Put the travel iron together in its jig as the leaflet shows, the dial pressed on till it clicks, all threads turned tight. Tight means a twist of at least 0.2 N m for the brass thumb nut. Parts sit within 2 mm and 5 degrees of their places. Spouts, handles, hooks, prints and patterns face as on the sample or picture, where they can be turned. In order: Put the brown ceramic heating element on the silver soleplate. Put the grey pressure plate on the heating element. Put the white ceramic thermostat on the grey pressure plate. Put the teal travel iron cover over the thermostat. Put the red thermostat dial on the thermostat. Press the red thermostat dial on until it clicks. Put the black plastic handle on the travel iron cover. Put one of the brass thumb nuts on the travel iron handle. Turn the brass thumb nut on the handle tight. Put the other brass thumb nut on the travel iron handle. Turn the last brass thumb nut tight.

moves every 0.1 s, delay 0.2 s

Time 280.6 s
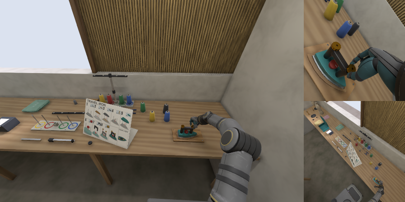C536 R581668398500600501478499597010t509522605i516554606m506537559e575585305

Rt502496500i499505500
Rt499497499i501503499
Rt493498499i507501499
Rt487502500i512497500
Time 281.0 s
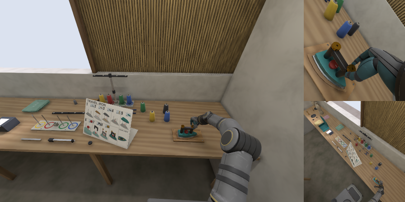C536 R581668398500600501478499597015t514520605i512557606m506537559e575585305

Rt485506500i514494500
Rt490508500i509493500
Rt499511500i501490499
Rt508514499i495487497
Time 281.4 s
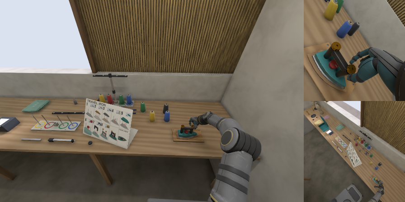C536 R581668398500600501478500597014t503519605i523556605m506537559e575585305

Rt511515498i492485495
Rt513509499i494490496
Ri493490496
Rt513509498
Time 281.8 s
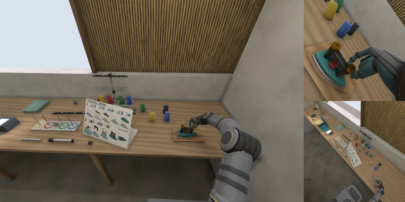C536 R581668398500600501478500597003t500527605i525548605m506537559e575585305

Rt512511497i493490495
Rt513513496
Ri494489495
Rt512515495
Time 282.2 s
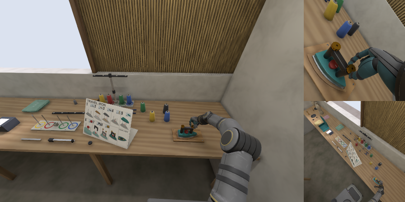C536 R581668398500600501478499597007t504524605i522550605m506537559e575585305

Ri496486495
Rt509516495
Rt504499500i498502500
Rt502496500i500505500
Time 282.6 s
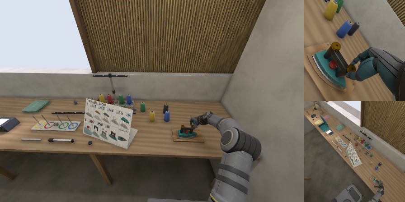C536 R581668398500600501478499597011t511522605i515554605m506537559e575585305

Rt500496500
Rt495497499i504503499
Rt489500500i510499500
Rt485505500i514495500
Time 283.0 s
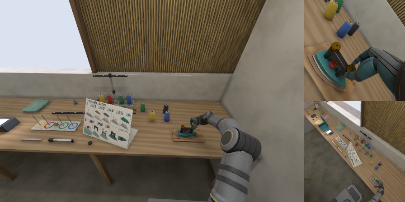C536 R581668398500600501478499597016t515519605i513558605m506537559e575585305

Rt487507500i512493500
Rt495509499i505491499
Rt504512499i496488498
Rt511515498i492485496
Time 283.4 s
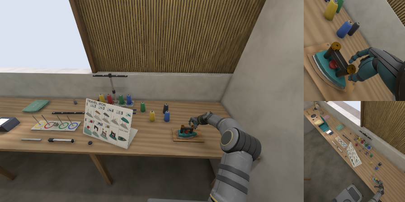C536 R581668398500600501478500597012t500521605i526555605m506537559e575585305

Rt513510499i493489496
hold
Rt513510498i494490495
Ri493490495
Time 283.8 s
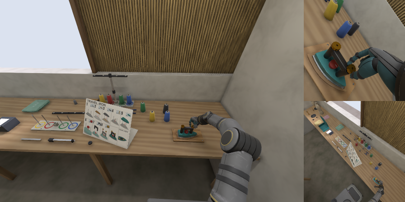C536 R581668398500600501478499597003t500527604i525548605m506537559e575585305

Rt513512497i493490495
Rt513513496i493489495
Rt512514495i494488495
Rt511515495
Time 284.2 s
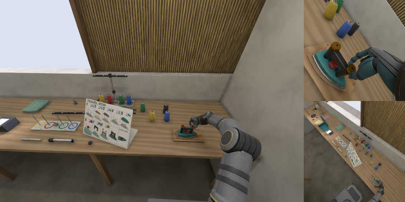C536 R581668398500600501478499597008t504524605i521551605m506537559e575585305

hold
Rt504500500i498501500
R500501499t502497499i499504500
Rt501496500i499505500
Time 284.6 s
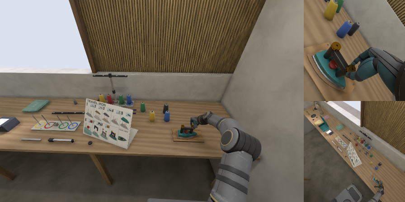C536 R581668398500600501478499597011t512522605i514554605m506537559e575585305

Rt498497500i501503500
Rt491499500i507501500
Rt486503500i513496500
Rt485507500i514493500
